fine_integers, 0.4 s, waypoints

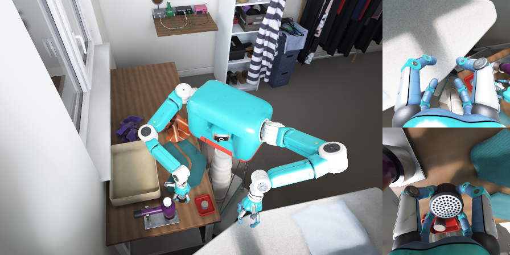R 427 -14 56, 5 3 -100, -97 25 -4, 50, tips 0 -31 122, 32 0 122, 0 32 122, -32 0 122. L 440 352 280, 37 5 -93, 87 -37 32, 53, tips 0 33 123, 34 0 123, 0 -34 123, -33 0 123. Base. Camera 952 431 1382, -54 -39 -74, -58 81 0
42693,-1422,5600,-18913,24373,-19,4992,0,-3126,12201,3156,0,12227,0,3206,12213,-3179,0,12211,43987,35179,27977,24183,16538,5079,5349,0,3316,12272,3355,0,12296,0,-3373,12271,-3330,0,12258,0,0,0

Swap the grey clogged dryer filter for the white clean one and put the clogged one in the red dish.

44474,-3245,14741,-20478,19658,-1171,3545,0,-26,10601,-1144,0,9427,0,-1094,9511,1121,0,9511,43980,35167,27985,24183,16537,5085,5370,0,3325,12270,3319,0,12289,0,-3390,12269,-3286,0,12251,11,-1,1
